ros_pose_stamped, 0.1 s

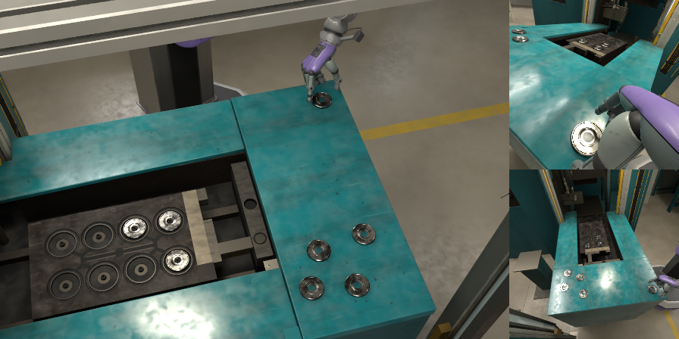R 613 25 176, 43 -5 -90, -18 -98 -3, 47, tips 15 2 122, 15 93 121, 6 36 87, -8 31 79, -18 32 71. Base. Camera 1403 -865 1475, -44 36 -82, 63 78 1
pose: {position: {x: 0.6131, y: 0.0251, z: 0.1758}, orientation: {x: 0.970, y: -0.089, z: 0.225, w: 0.007}}
gripper: {position: 0.0474}
thumb: {thumb_x: 0.0148, thumb_y: 0.0023, thumb_z: 0.1220}
index: {index_x: 0.0154, index_y: 0.0932, index_z: 0.1214}
middle: {middle_x: 0.0062, middle_y: 0.0362, middle_z: 0.0869}
ring: {ring_x: -0.0084, ring_y: 0.0313, ring_z: 0.0786}
little: {little_x: -0.0180, little_y: 0.0320, little_z: 0.0706}
base: {forward: 0.0000, left: 0.0000, turn_left: 0.000}

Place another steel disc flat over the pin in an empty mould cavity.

pose: {position: {x: 0.6132, y: 0.0231, z: 0.1761}, orientation: {x: 0.970, y: -0.089, z: 0.225, w: 0.007}}
gripper: {position: 0.0478}
thumb: {thumb_x: 0.0147, thumb_y: 0.0023, thumb_z: 0.1220}
index: {index_x: 0.0153, index_y: 0.0932, index_z: 0.1215}
middle: {middle_x: 0.0061, middle_y: 0.0363, middle_z: 0.0870}
ring: {ring_x: -0.0084, ring_y: 0.0312, ring_z: 0.0782}
little: {little_x: -0.0176, little_y: 0.0322, little_z: 0.0711}
base: {forward: 0.0000, left: -0.0001, turn_left: 0.000}
